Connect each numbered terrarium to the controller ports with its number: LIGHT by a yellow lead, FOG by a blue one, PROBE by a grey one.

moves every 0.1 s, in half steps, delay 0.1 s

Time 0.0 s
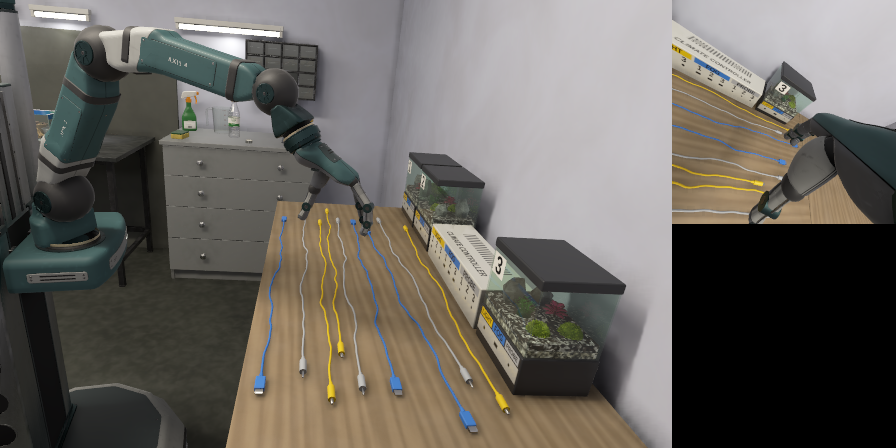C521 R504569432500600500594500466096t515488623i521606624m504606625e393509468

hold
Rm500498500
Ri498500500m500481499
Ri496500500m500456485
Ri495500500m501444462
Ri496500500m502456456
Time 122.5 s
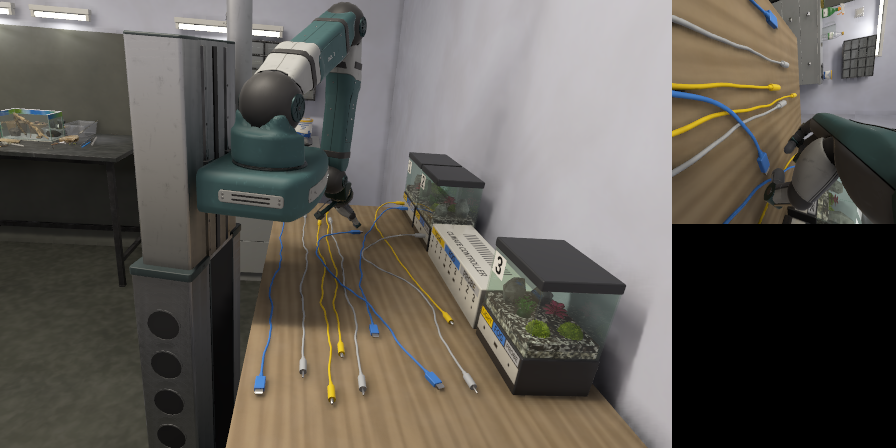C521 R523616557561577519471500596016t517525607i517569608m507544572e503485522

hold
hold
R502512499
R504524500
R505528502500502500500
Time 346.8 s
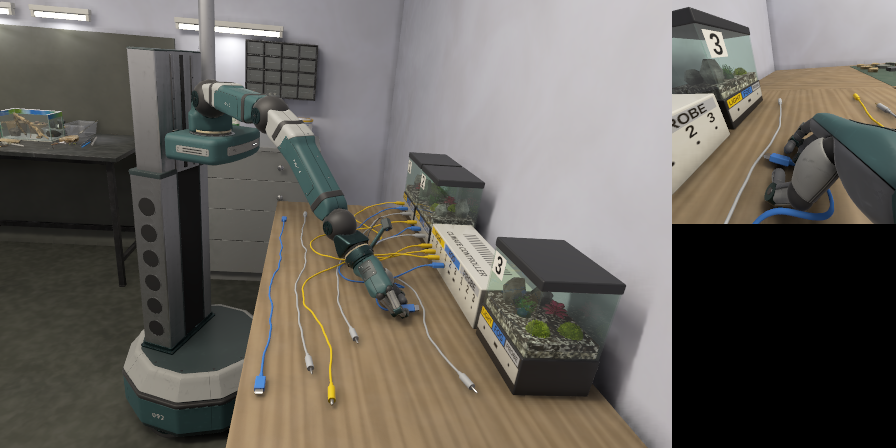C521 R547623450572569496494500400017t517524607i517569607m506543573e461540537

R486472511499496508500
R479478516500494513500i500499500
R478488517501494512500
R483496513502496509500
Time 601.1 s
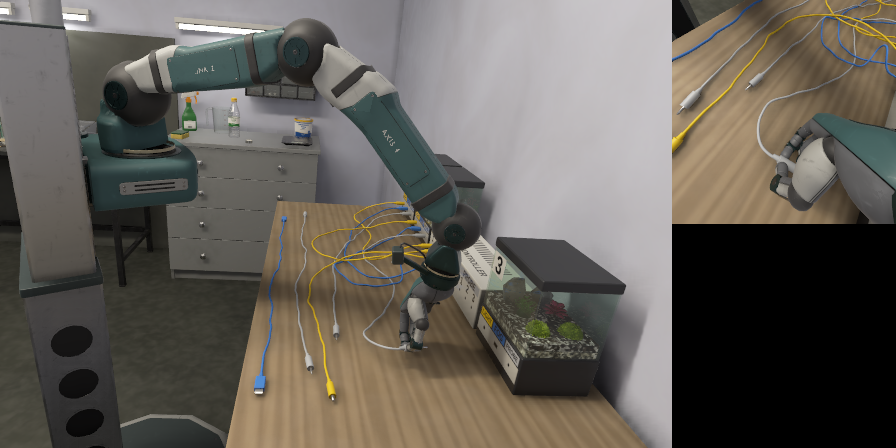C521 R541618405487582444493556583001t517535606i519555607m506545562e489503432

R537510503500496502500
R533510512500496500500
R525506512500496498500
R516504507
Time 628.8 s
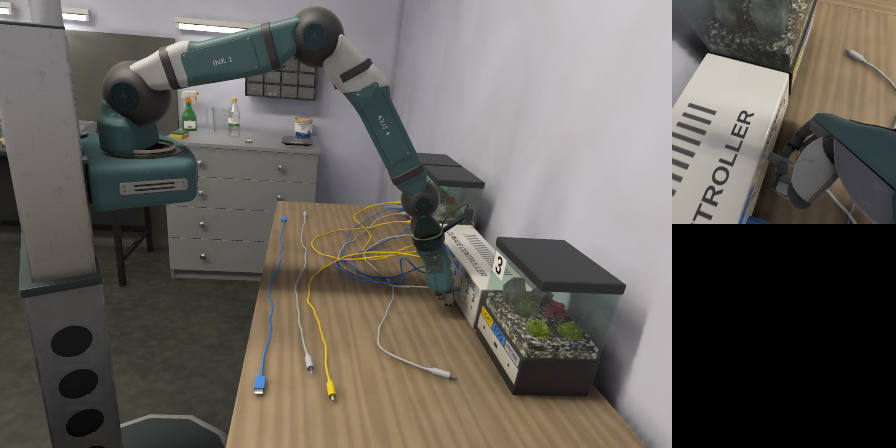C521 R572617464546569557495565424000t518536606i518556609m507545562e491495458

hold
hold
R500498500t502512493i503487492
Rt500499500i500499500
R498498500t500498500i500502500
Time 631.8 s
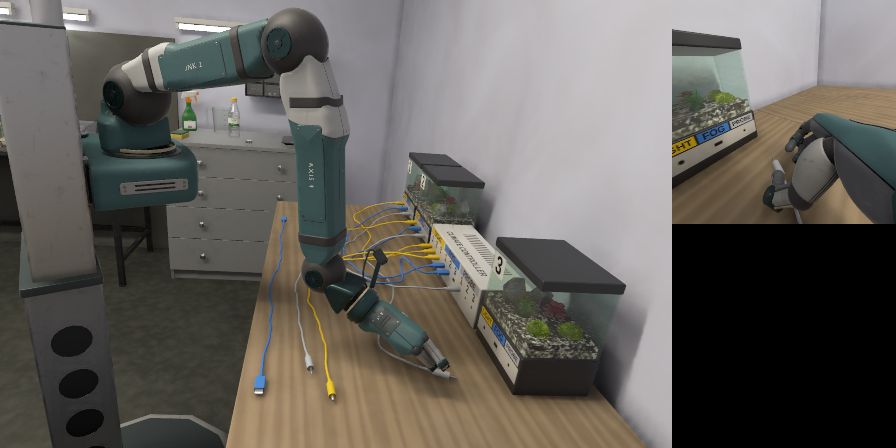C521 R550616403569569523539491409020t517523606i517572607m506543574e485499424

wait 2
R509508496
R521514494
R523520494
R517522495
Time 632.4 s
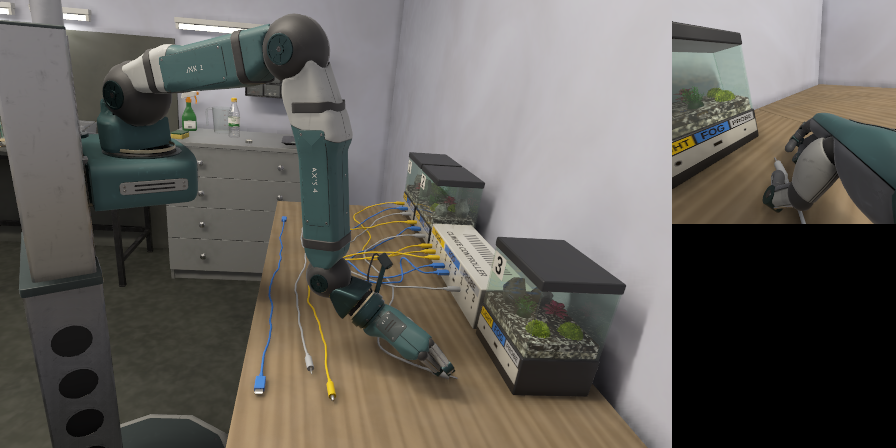C521 R553618402569569523540491409020t517523606i517572607m506543574e485501424

R507524497
R502524500
R502518500
R500514500
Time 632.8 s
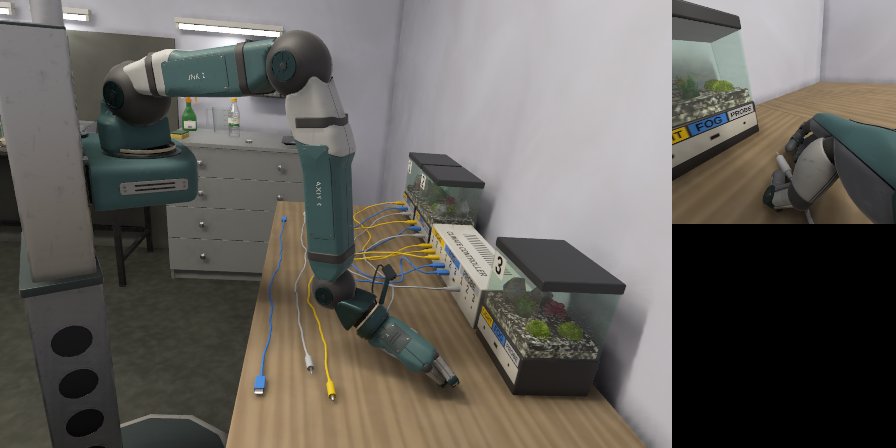C521 R555623401569569523540491409020t517523606i517572607m506543574e487506423

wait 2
R500504500
Rt499500501
Rt498500501
hold
Rt499504500i501495500
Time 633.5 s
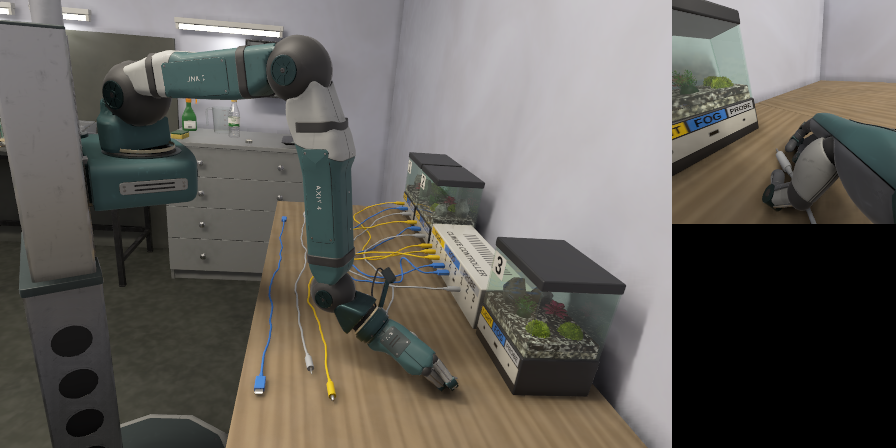C521 R555625402569569523540491409019t518523606i517572607m506543574e487508423

hold
hold
Rt499503500i500495500
Ri500495500
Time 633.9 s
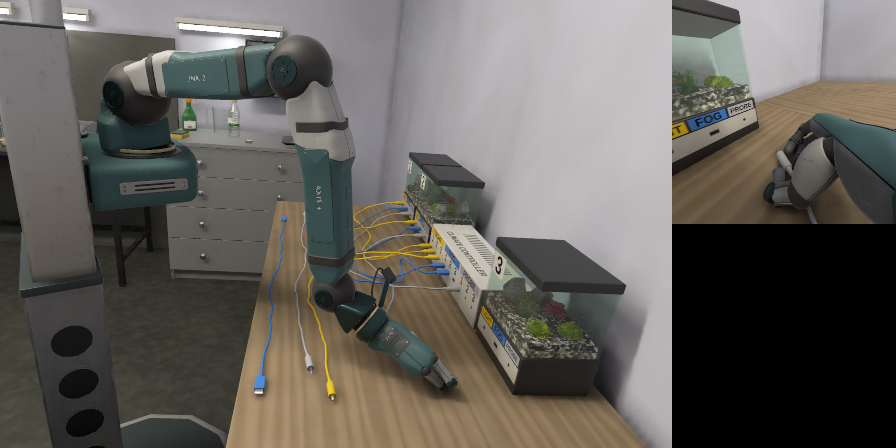C521 R555625402569569523540491409015t518526606i518567607m506543574e487508423

hold
R500502498t499503500i500495500
Rt499504500i500495500
hold
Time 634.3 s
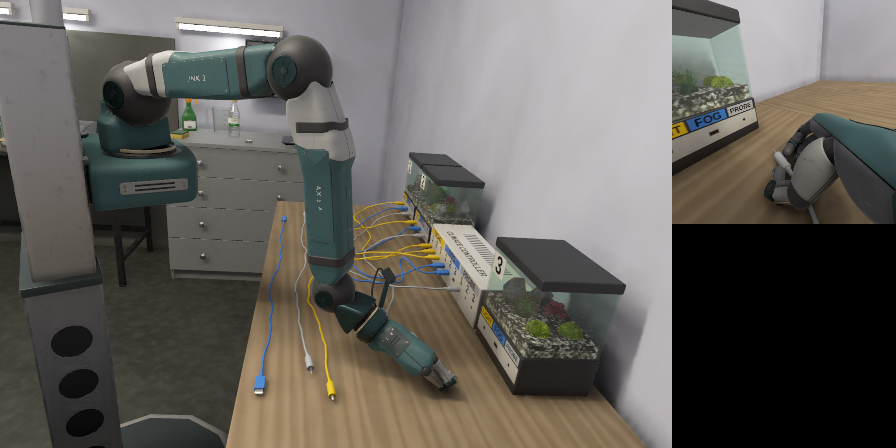C521 R555625402569569523540491409010t518528606i518562608m506543574e487508423

Rt499501500i501495500
Rt500503499i501496498
Rt500513494i502488493m500500498
Rt502522489i504482487m501500497
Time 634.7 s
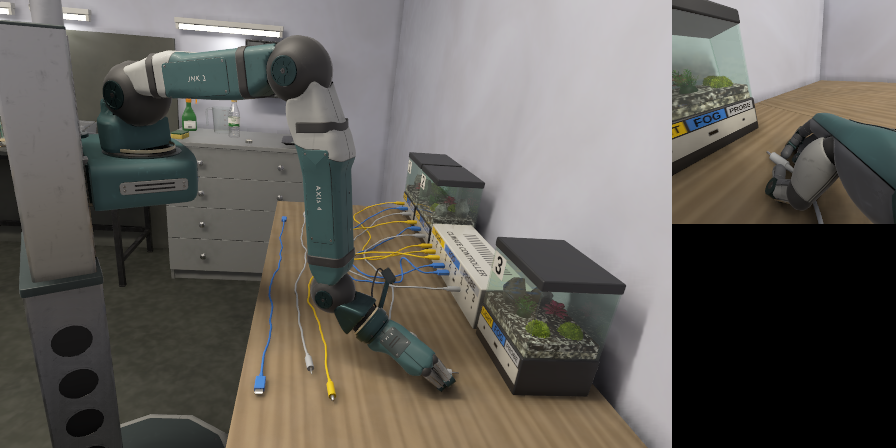C521 R555625402569569523540491409005t519530606i519557607m506543574e487508423

Rt502522487i504482487
Rt502521488i504482488m500500497
Ri504481488m500500497
Rt502521487i504480487m500500497
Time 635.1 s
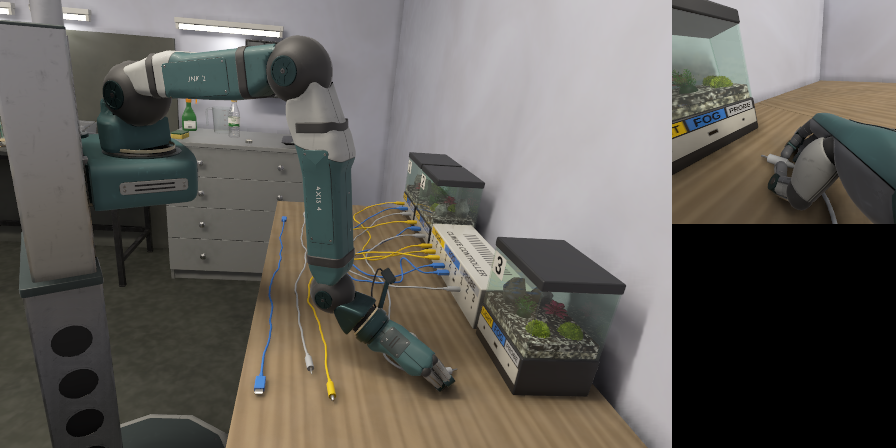C521 R555625401569569523540491409000t519534606i519556607m506543570e487508423

Rt502523485i505477484m500500497
Rt502524484i505477483m500500497
R502502500m500500497
R502494500t503524483m500500497
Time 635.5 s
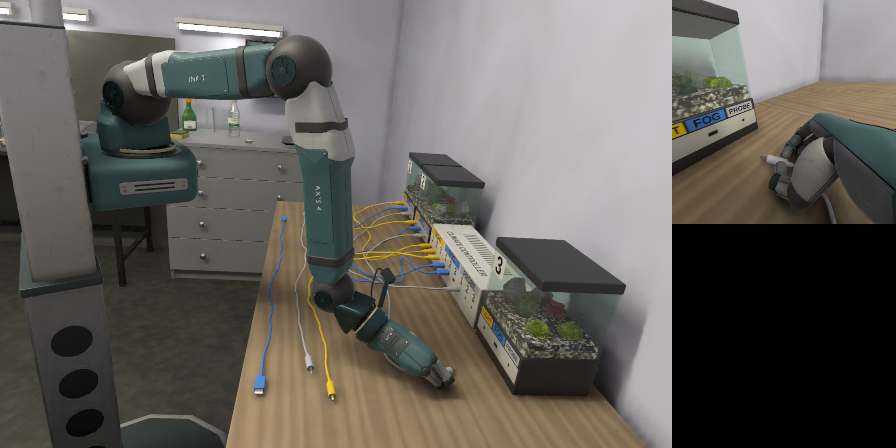C521 R555624401569569523540491409000t518535607i519556608m507543567e487508423

R501486504
R505470517507500503500t503522485i505478483m500501498
R509458535517502505500t502519488i504481486m500501498
R514452561529504511500t501515491i503484489m500501497
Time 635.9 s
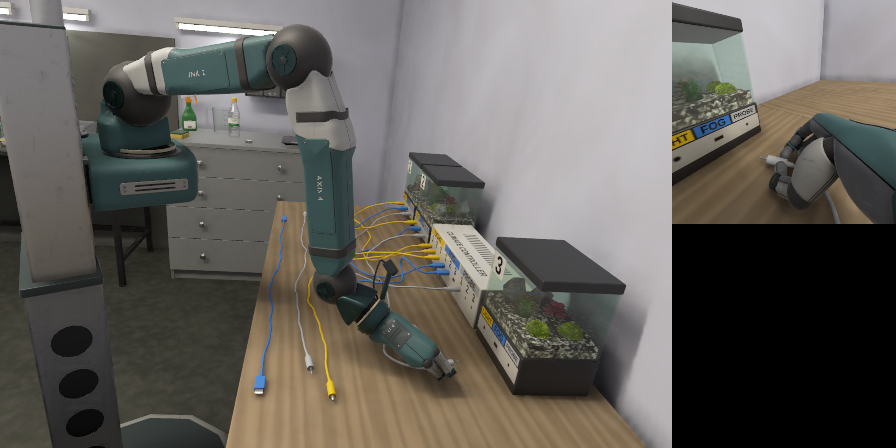C521 R556620404568569525540495408000t518535607i519556609m507544564e487504424

R518452584540506517500t501511493i503488492m500501498
R523458597543508522500t501512493i503487491m500501499
R524468603543510524500t502515491i504484489
R523490608542512529500t502517489i504482487m500500501
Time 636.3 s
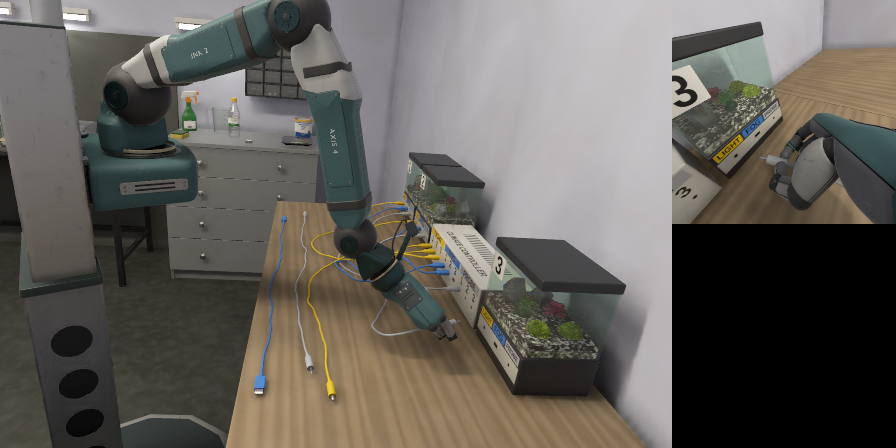C521 R559611422561568541533526409001t518535607i518556609m507545562e485490434

R523510610539514531500t503519487i505481485
R525526607532516530500t503522485i505479483
R521532598526516530500t503524484i505477481
R516526572519512523500i506477481
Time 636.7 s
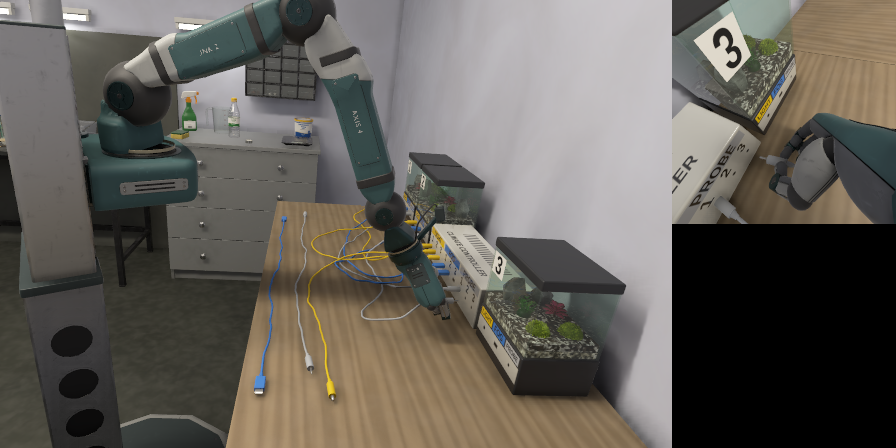C521 R563614445552567553515554417001t518535606i518556609m507545562e487487446

R509518547511508516500
R505510524t503522485i505478482
R502504510t502518488i504481486m500501499
Rt502515491i504484489m500501498
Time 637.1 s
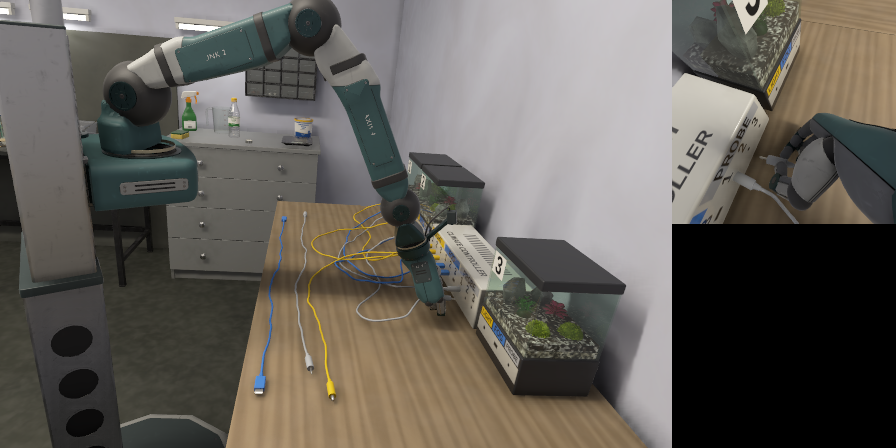C521 R565617454548568555505561421001t518535607i518556609m507545562e489490452

Rt501511494i502488492
Rm500499500
hold
hold
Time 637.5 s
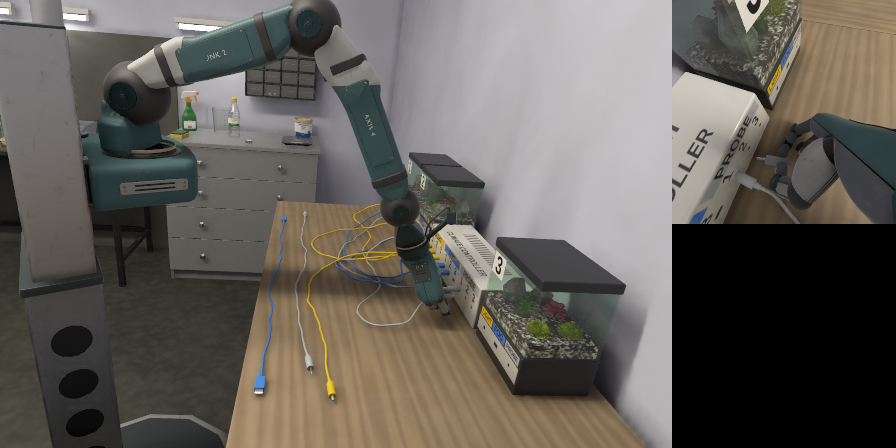C521 R565617454548568556505561421001t517535607i523556609m507545561e489490452

hold
hold
R498498500502506502500
R498498500504512501500t503511494i497488491m500500501
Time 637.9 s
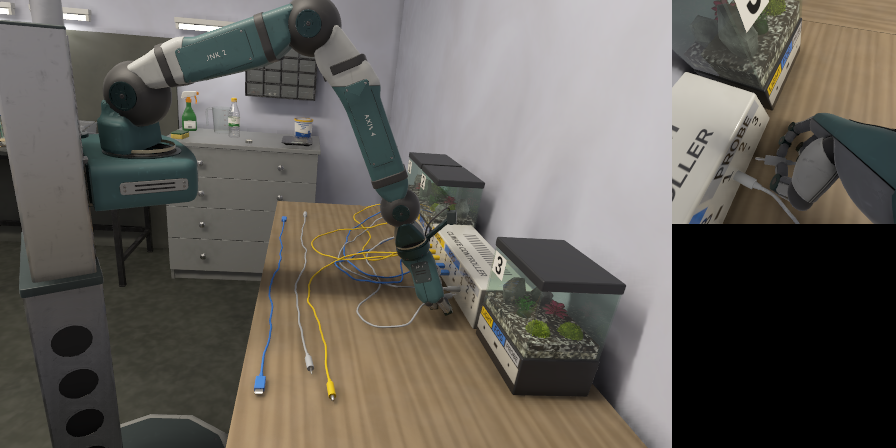C521 R565617454548568555505561421000t517535607i524555609m507545561e489490452

R500498502509520502500
R502498502513528504500
R504500501511526504500
R504502501509518502500
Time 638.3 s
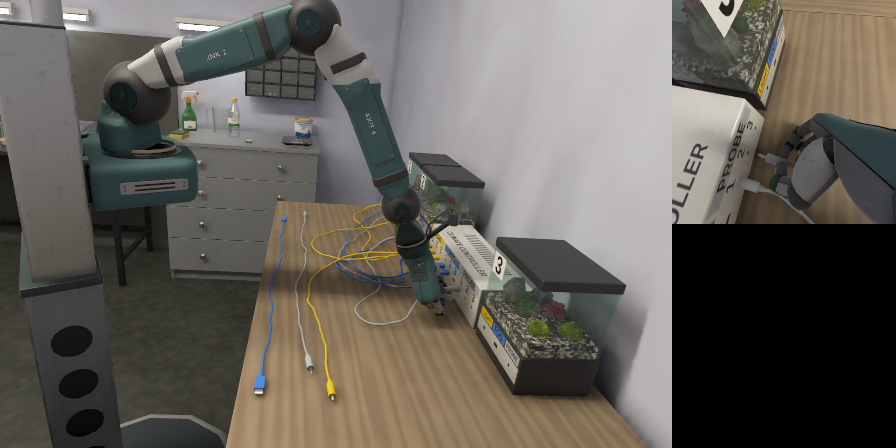C521 R565617454555565552491567426001t518535607i520556609m506545562e489490453

hold
hold
R500500500500502500500
hold
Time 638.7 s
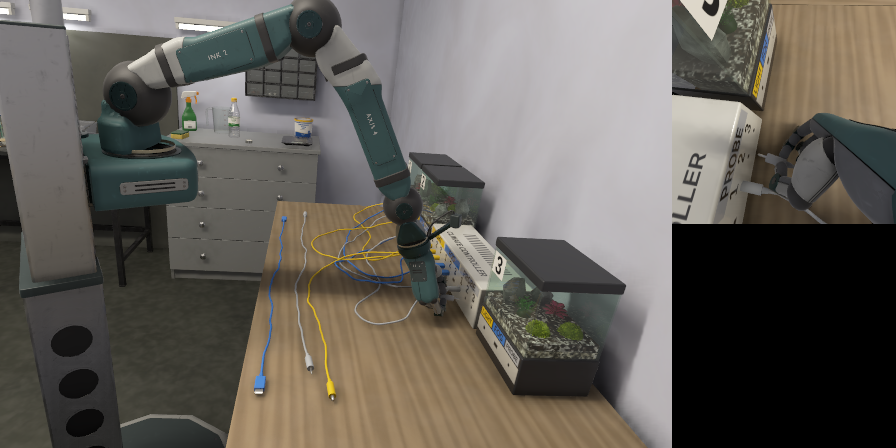C521 R566617454558564551486569429001t518535607i520556609m506545562e489490453

R500500500500500500500
hold
R500500500500498498500t503511494i501488492
R502504502495490493500
R507506503491482487500
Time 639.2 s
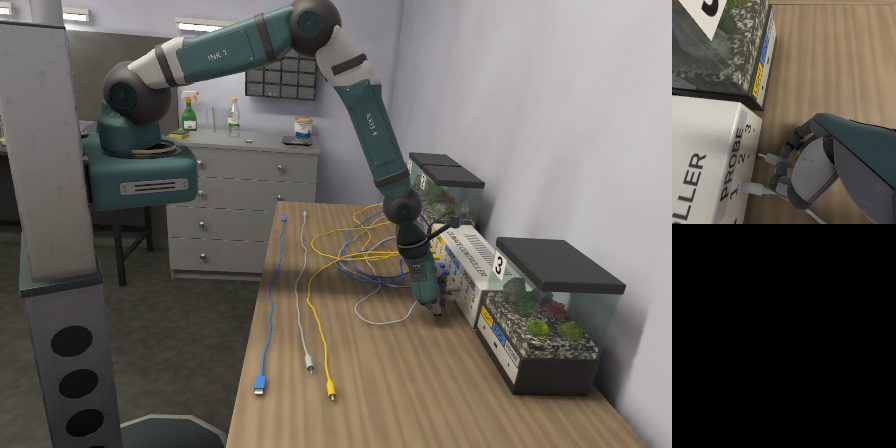C521 R566617454558564551488569428001t518535607i520556609m506545562e489490453

R508504500492486491500
R508502500
R508500500
R508500500
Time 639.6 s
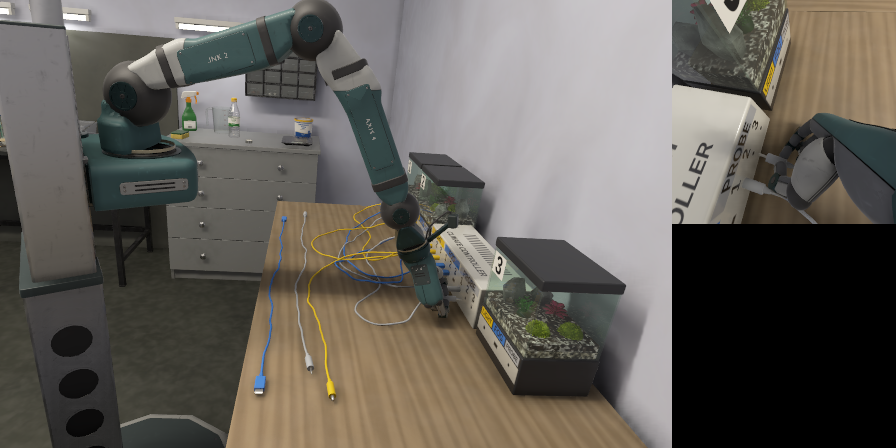C521 R568618454557563553497566425001t519535607i519556609m506545562e490492453

R510498500
R510500500
R508500500
R508498500t503513493i502487491
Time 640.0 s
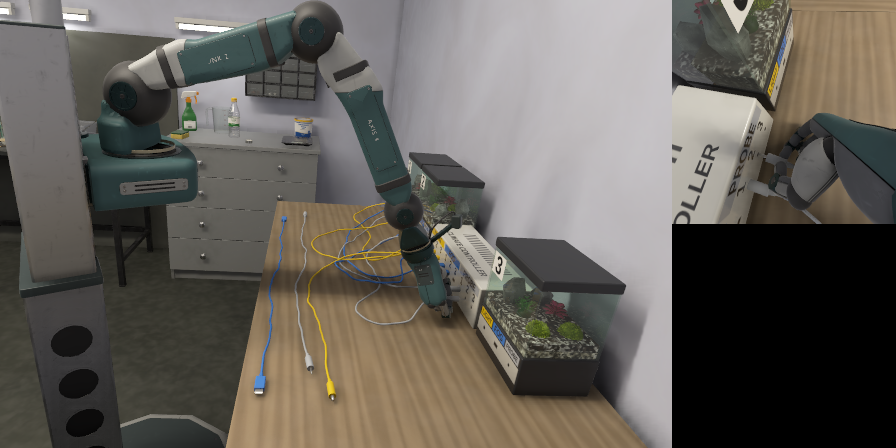C521 R569618454557563553497566425001t518535606i519556609m506545562e490493453

R508498500500500498500t503515492i503485490
Rt503517490i503483488
hold
hold
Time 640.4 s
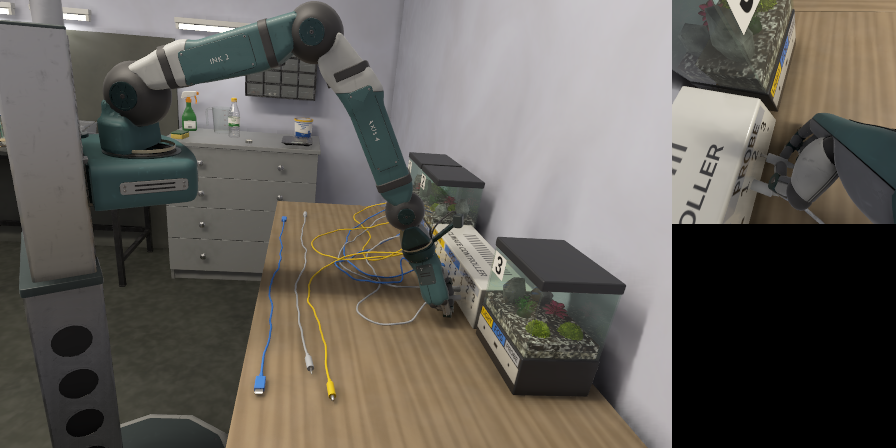C521 R570618455557563553497566425001t519535606i519556609m506545562e490493453

R502500498t504521487i505480485
R504498497t504523485i505478482
R506496497t504524484
R507494497
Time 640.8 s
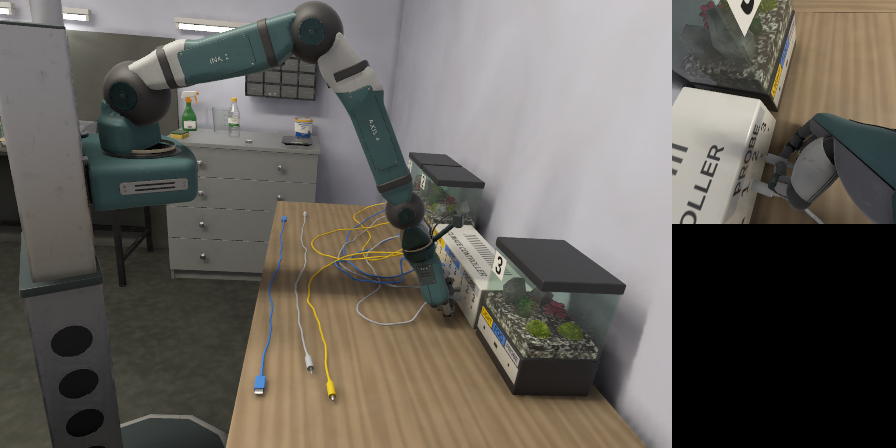C521 R570617454557563553497566425001t519535606i519556609m506545562e490493453

R510494498
R513496502
R515498501
R517496503
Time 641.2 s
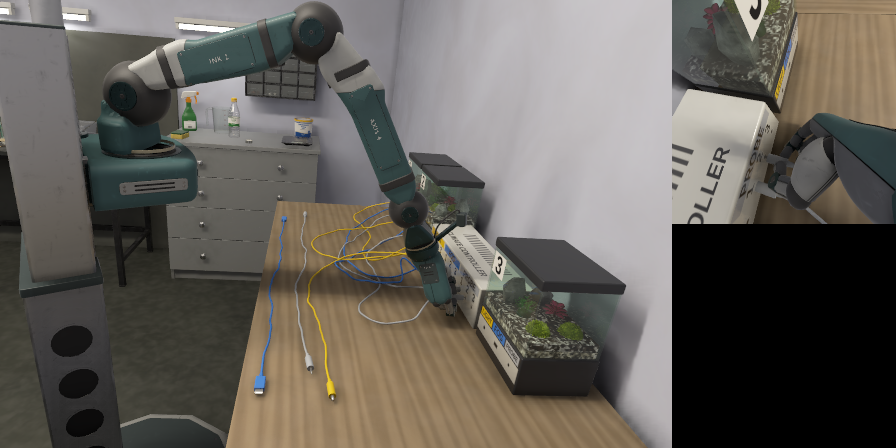C521 R572617454557563553497566425000t519535607i518556609m506545562e490493453

R519496503
R516496501
R515496501
hold
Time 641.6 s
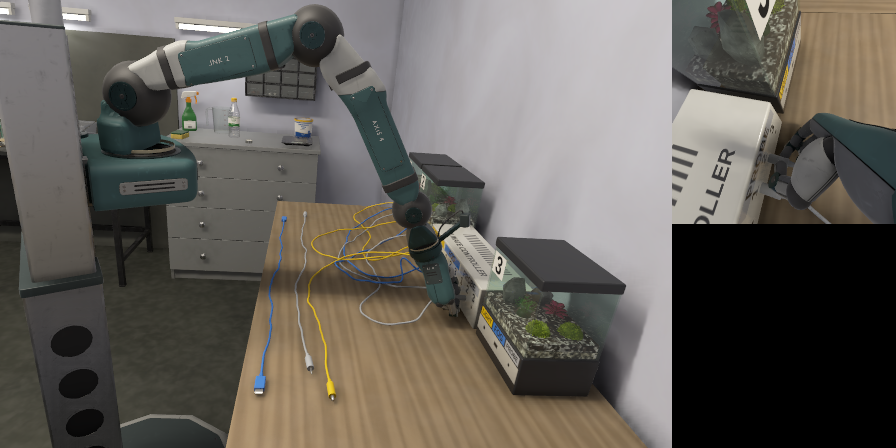C521 R573617455557563553497566425000t519535606i518556609m506545562e491494453

R508494500
R502494500
hold
Ri506477481
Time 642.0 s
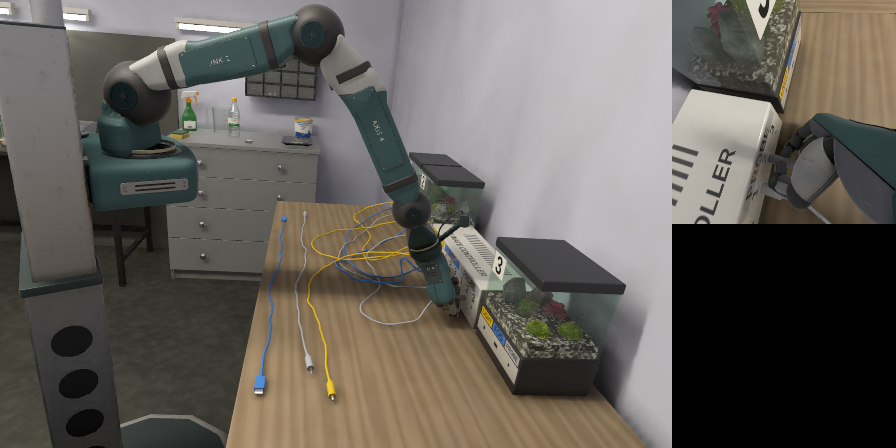C521 R573617455557563553497566425000t519535606i518556609m506545562e491494453

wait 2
R508496500
R515496501500500500500
R516494501
R518494501
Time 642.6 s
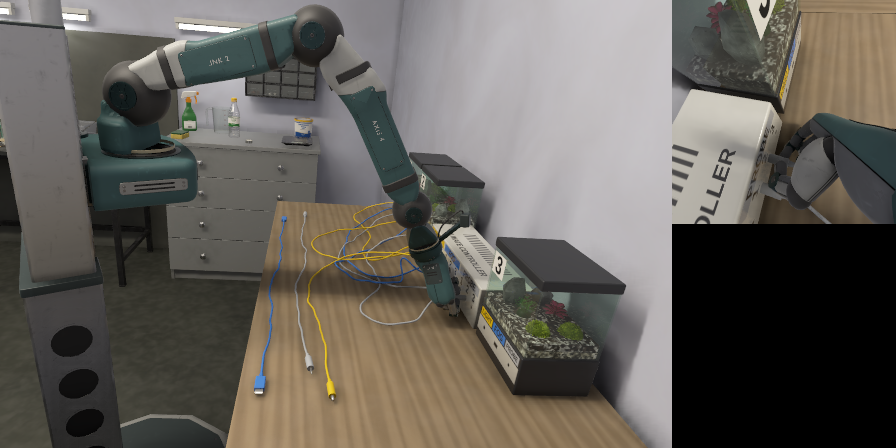C521 R573617455557563553497566425000t519535606i518556609m506545562e491495453

R520496500
R516496501t503523484
R508494500
R502494502
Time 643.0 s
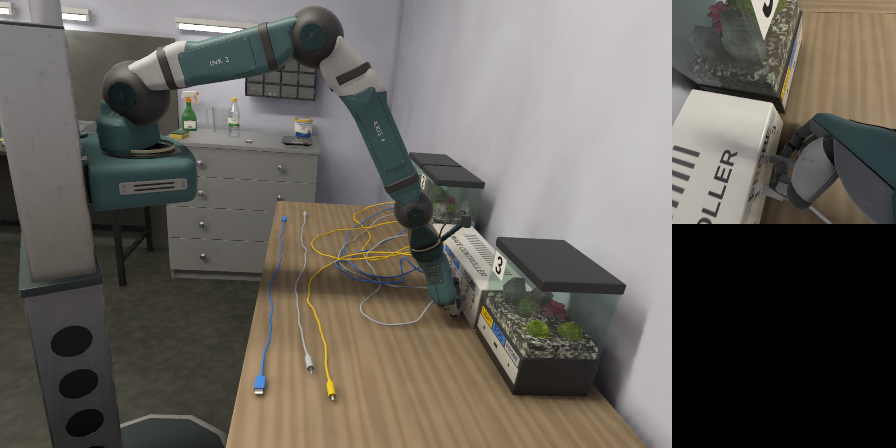C521 R574617455557563553496566425000t518536606i518556609m506545562e491495453

R500494502
hold
hold
R500498500t501513493i503487492
R498500500500500500500t500499500i500499500
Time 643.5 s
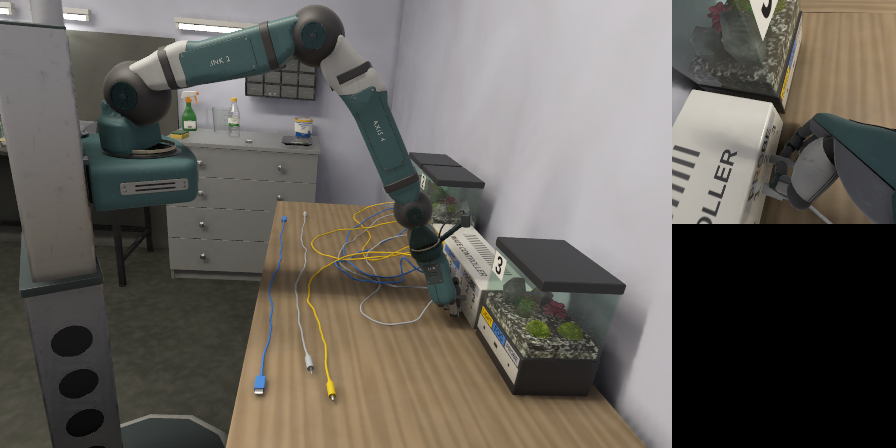C521 R574617455557563553497566425000t518536606i518556609m506545562e491494453

R498498498t500498500i500502500
R498498498t500496500i499504500
R498498498t500492501i499509499m500499503
R497496496i499509498m500499507
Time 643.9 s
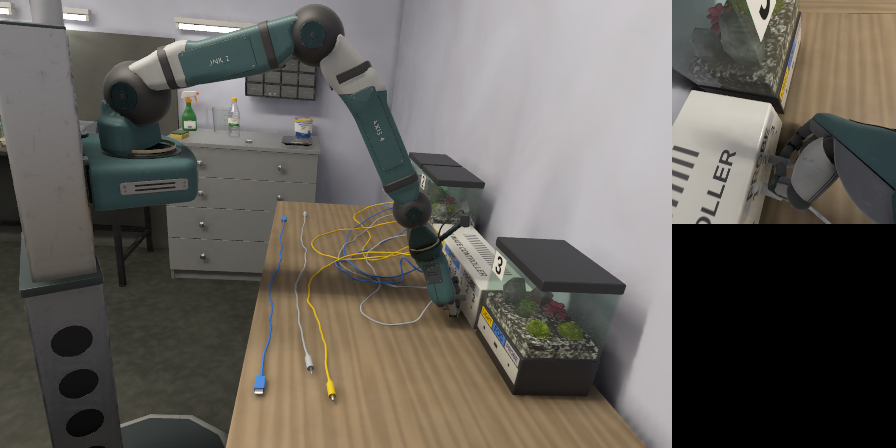C521 R574617454557563553497566425003t518534607i518558609m506545562e491494453

R493492497t499498500i499505499m500498507
R487488498500502500500m500499507
R479476498i500499500m500500505
R471464495498498500500i500499500m500501504
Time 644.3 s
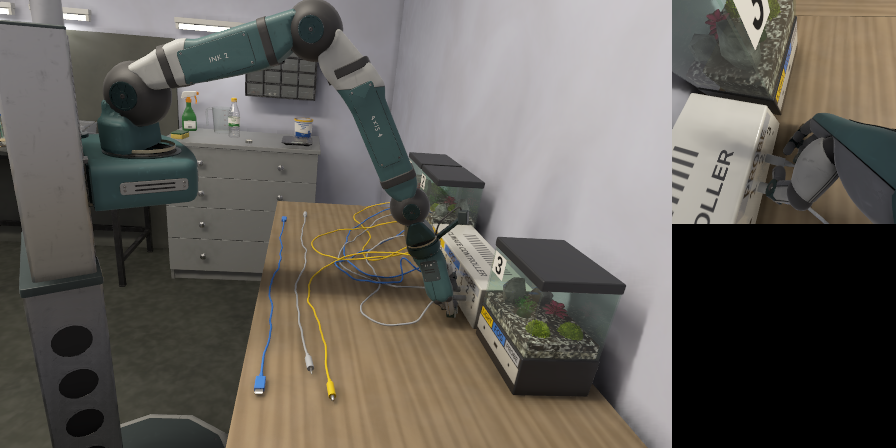C521 R571615454557563553496566425010t517529607i517566608m506543571e490492453

R463460489494490499500i500499500
R461464477487482498500
R465476464479470496500
R467488453471458495500
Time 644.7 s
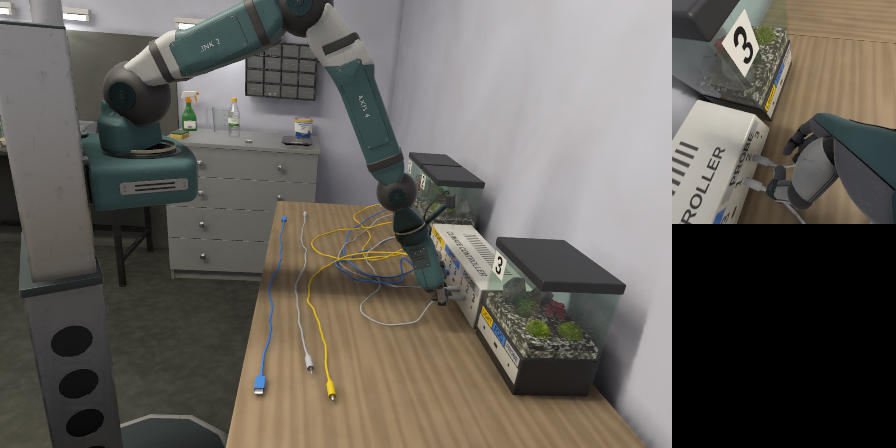C521 R564607450553566554505561421010t517530607i517565608m507544574e485483451

R469494447466452494500m500500501
R469498447464452495500
R465498446463452497500
R461498444461452499500
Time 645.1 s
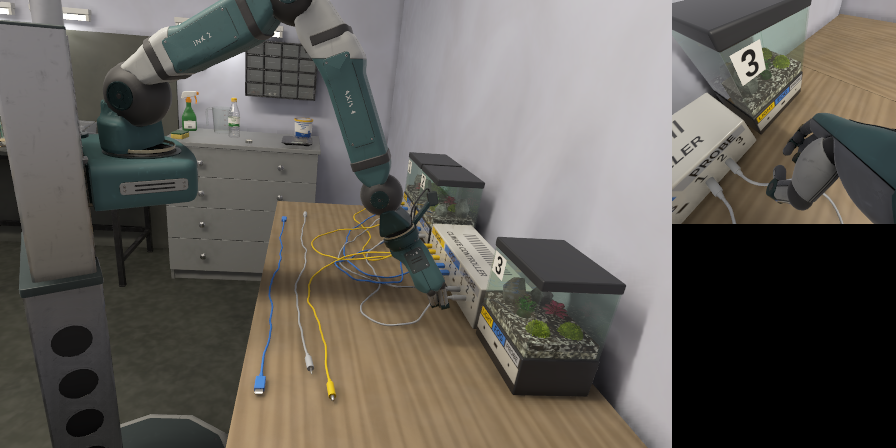C521 R556606439538577551535539415010t517530607i517565608m507543574e482479445

R455498445459454500500
R449498447459454500500
R445496445458456502500
R443498446456456504500
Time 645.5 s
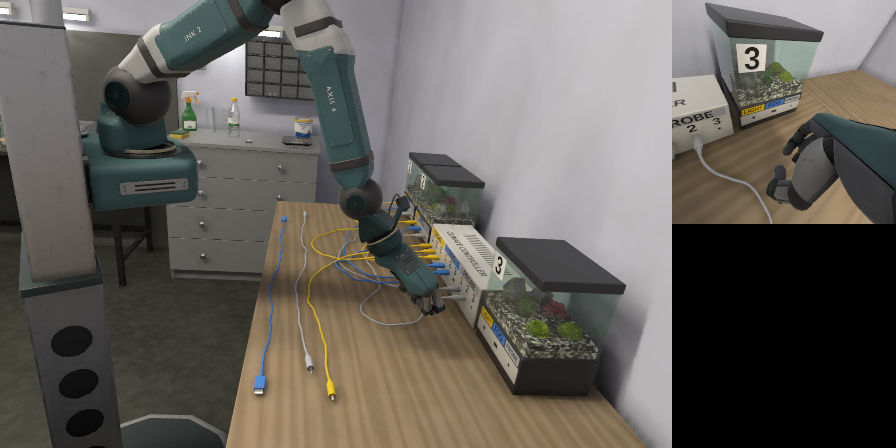C521 R546606427523591536563514424010t517530607i517565608m507543574e479476439

R443498446456458504500
R443500448454458507500
R444500450455458509500
R444502450455460511500
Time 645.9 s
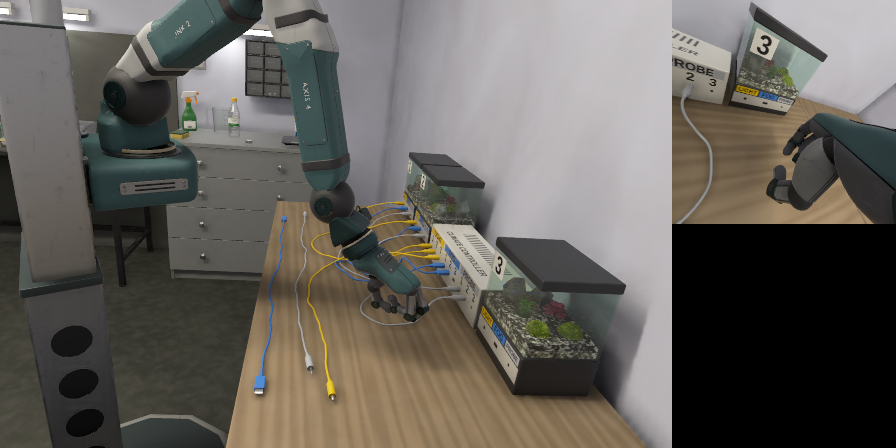C521 R535606416513598513582497443010t517530607i517565608m507543574e475473433

R443508448453462511500
R441516448454462513500
R441526448452462515500
R443532448452464515500
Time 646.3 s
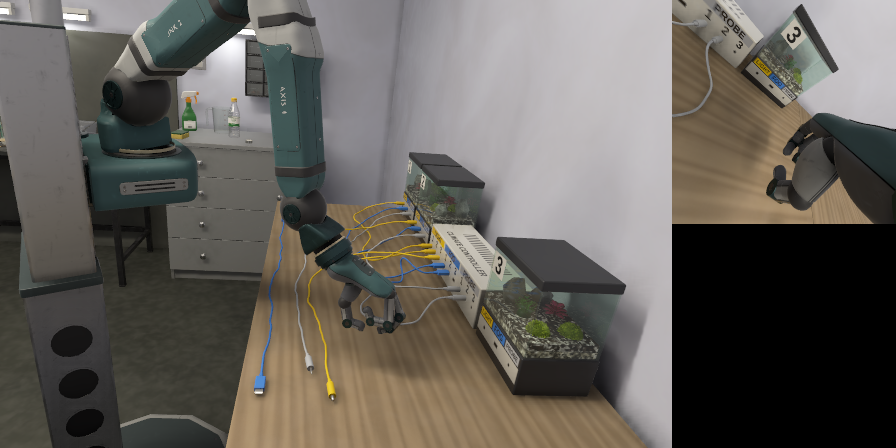C521 R521609403505597478596489475010t517530607i517565608m507543574e472473427

R444536450454468517500
R449534455458470516500
R463524466468478512500
R475514478479486508500
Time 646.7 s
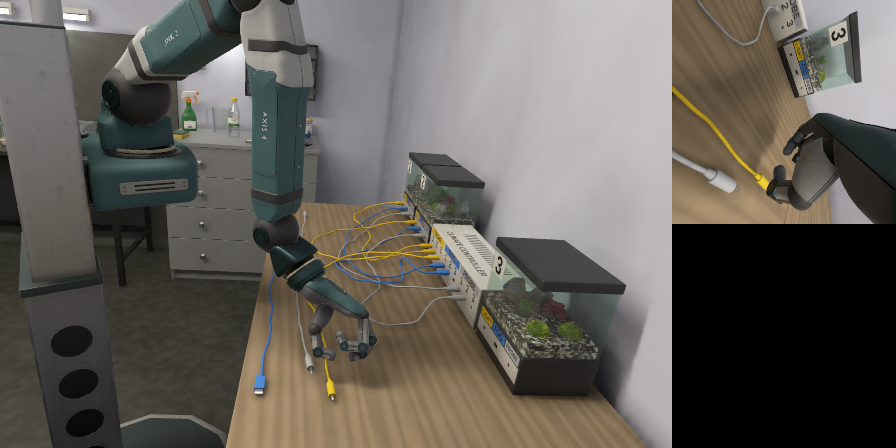C521 R510615392503586449600496501010t517530607i517565608m507543574e473480420

R486508489491494504500
R493504493496498503500
hold
hold
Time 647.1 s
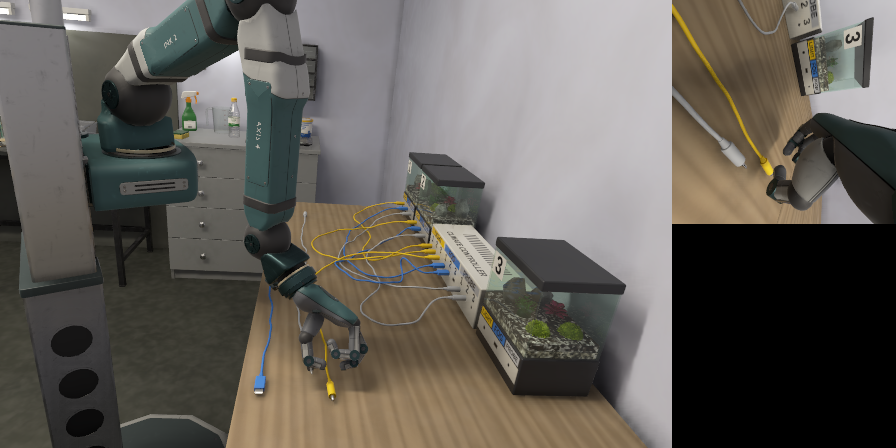C521 R508617389503582443600500505010t517530607i517565608m507543574e473483417

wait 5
R501512494500502500500t500498500i500501500
R502524487
R502530487500502500500
R500528490
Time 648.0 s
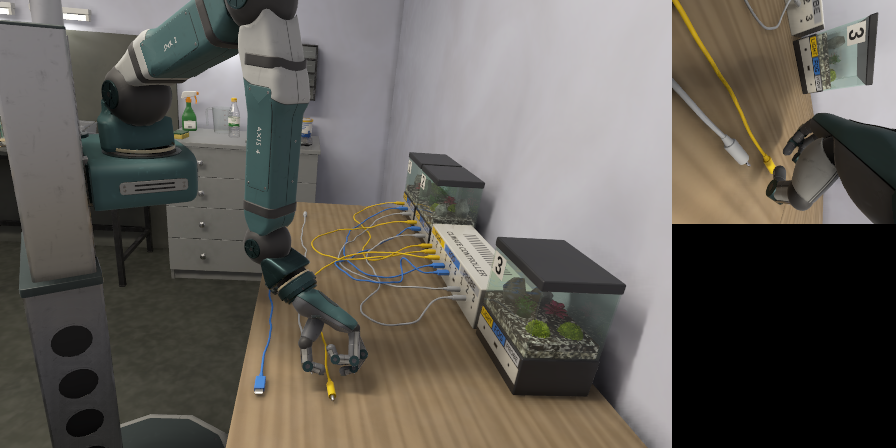C521 R508619388503582444600500504011t517528607i517565608m507544574e474485416

R501522494
R500518498
R500512500
hold
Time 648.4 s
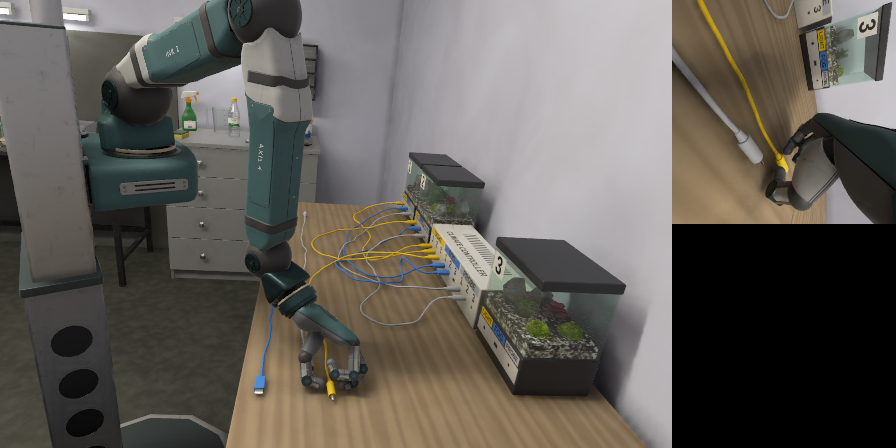C521 R508624386502582443600500504012t517528607i517566608m507544574e475490414

R498504500500500500500i500501500
hold
hold
Rt501505500i501496500
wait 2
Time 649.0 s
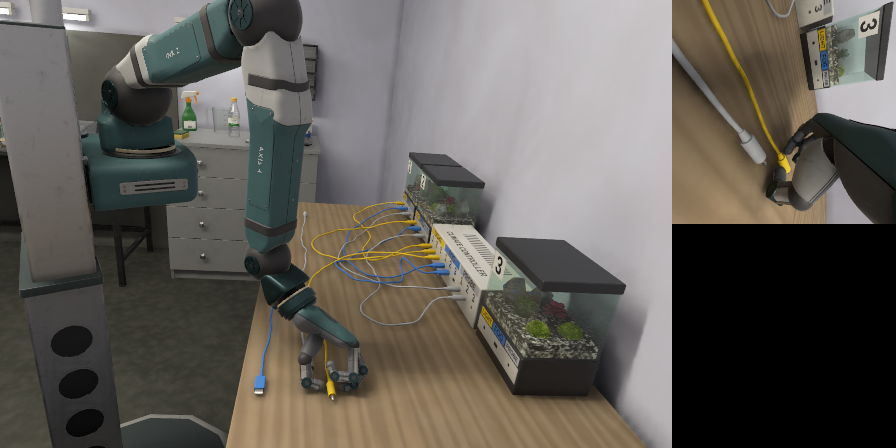C521 R508625386502582443600499504011t517528606i518566607m507544574e476491413

Ri500496501
Ri500496501
Rt500497501i500496501
Rt500496500i500495500
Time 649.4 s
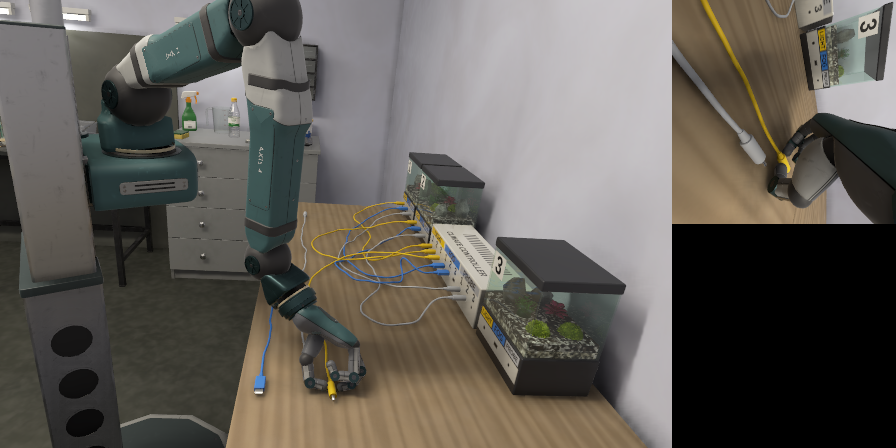C521 R508625386503582443600499504005t517533606i518561607m507544574e476491414

R498504500
Ri500495500
Ri500496500
Ri500496500
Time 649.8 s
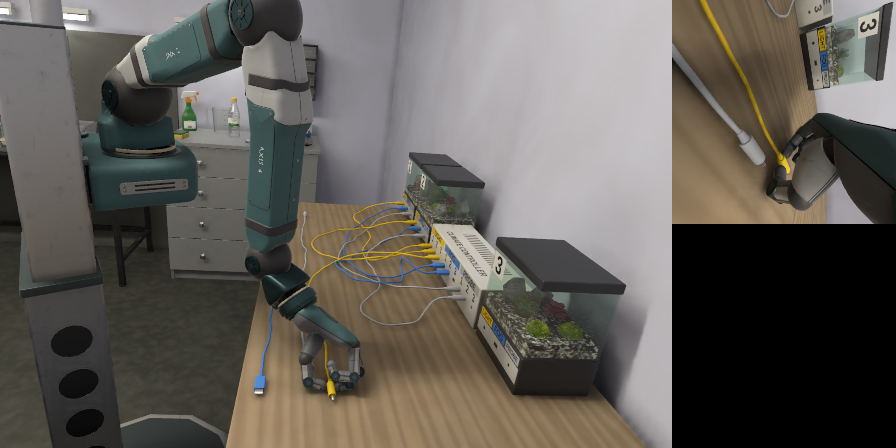C521 R508625386503582443600499504006t517529606i518557607m507544574e476491414

Ri500496500
Ri500496500
Ri500500501
Rt501510496i501493496m500500498
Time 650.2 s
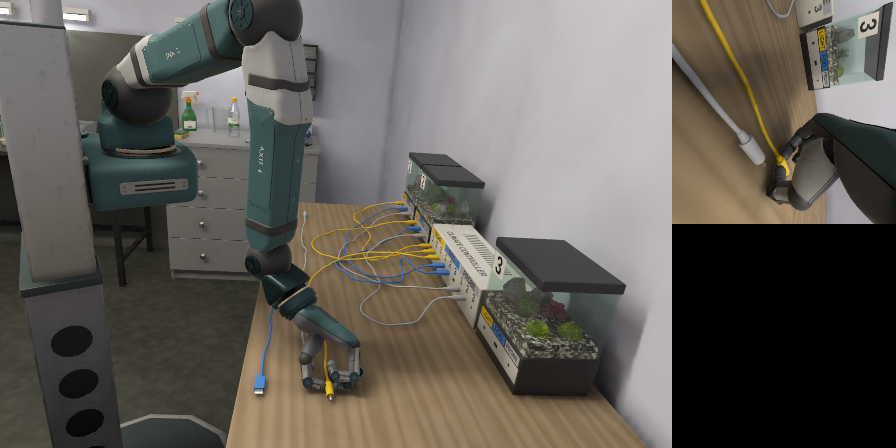C521 R508625386503582443600499504005t517529606i519554607m507544574e476491414

Rt502519491i503486490m500500497
Rt503524487i505480485m500500497
Ri505479484m500500497
Rt503524485i505477482m500500497
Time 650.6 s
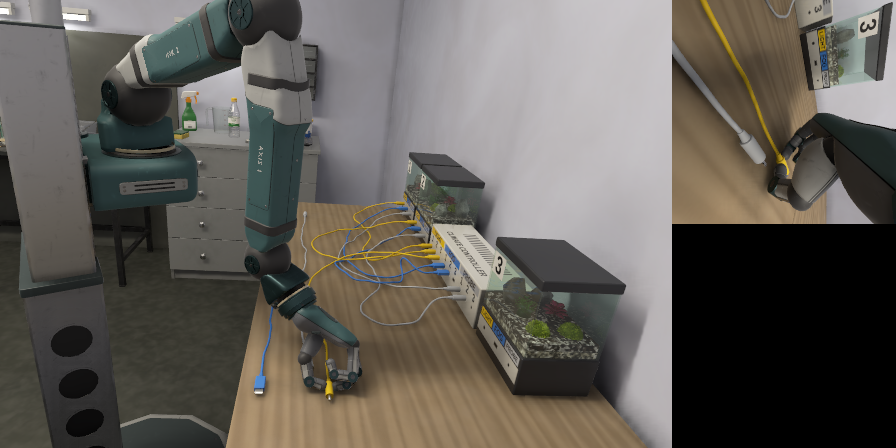C521 R508624387503582443600499504002t518532607i519555608m507544572e476491414

Rm500500497
Rm500500497
hold
Ri505476481m500500497
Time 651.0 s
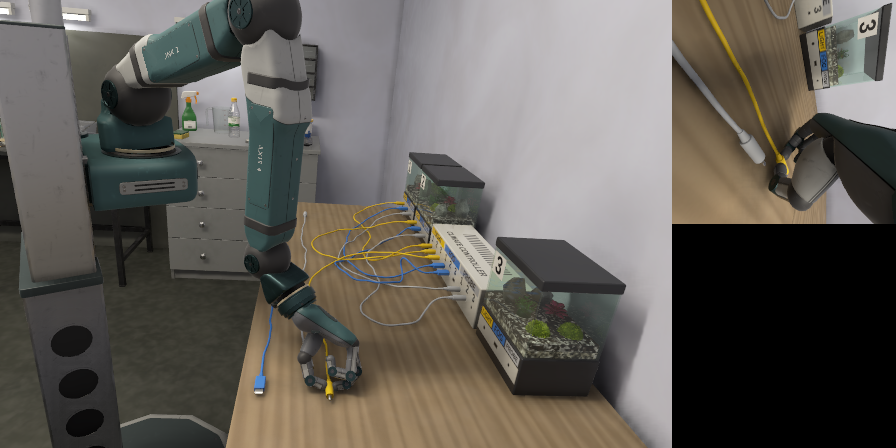C521 R508624387502582443600500504001t518533607i519555609m507544568e476491414

R500502500
R500492500m500500497
R505480505499496504500
R509470513498488511500t502521485i505477481m500501498
R515468528496478519500t502518487i504480484m500501498
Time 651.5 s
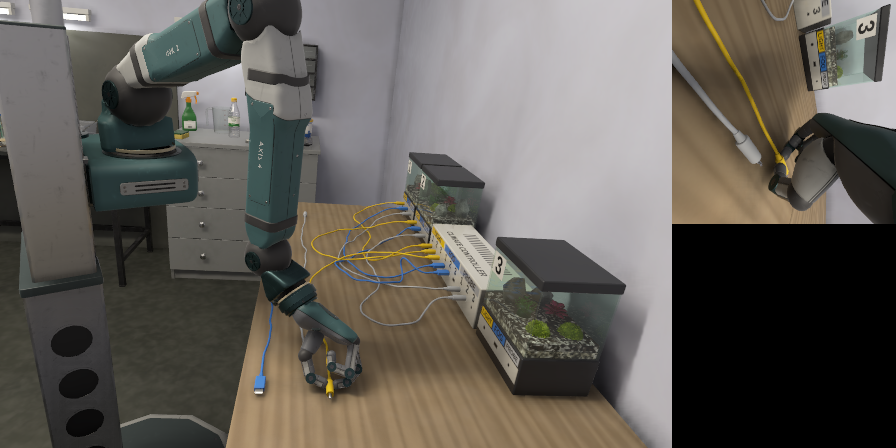C521 R508622387502582443600501505001t518533608i519555609m507544565e475488415

R524474542493466528500t501514491i503484488m500500497
R530482551490456534500t501510493i503487490m500501498
R533486555491452536500
R533490557491450536500
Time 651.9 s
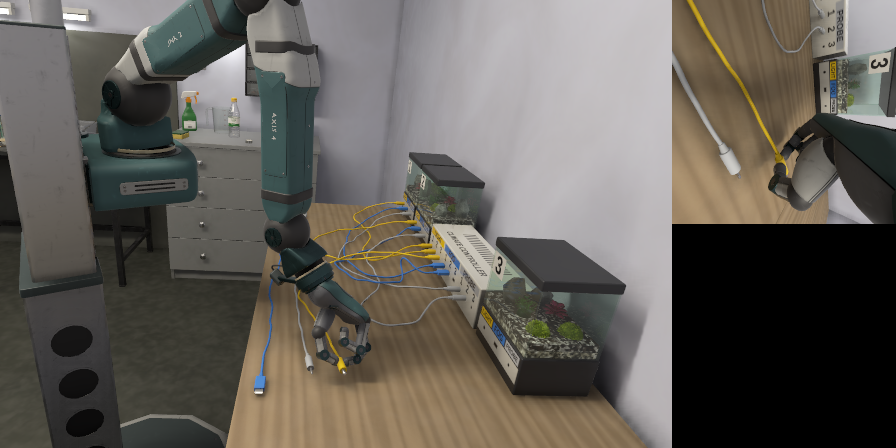C521 R513617395501579439594520527002t518533608i519555609m507544562e475480423

R533492557492450534500t500512491i503485489m500500501
R533494555492450534500t500515490i504483487
R532496553492448534500t501517488i505481485
R535496542494448534500t501520486i505479483
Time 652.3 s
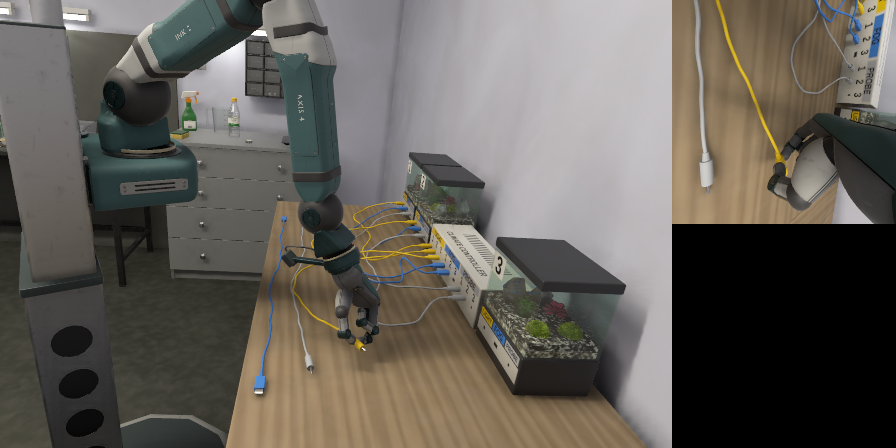C521 R519615406504575434569545556002t519533608i519555609m507545562e476476432

R539496525494450534500t501522484i505477481
R543496510497450535500t501523483i506476480
R546498497499450537500
R547504491501450536500
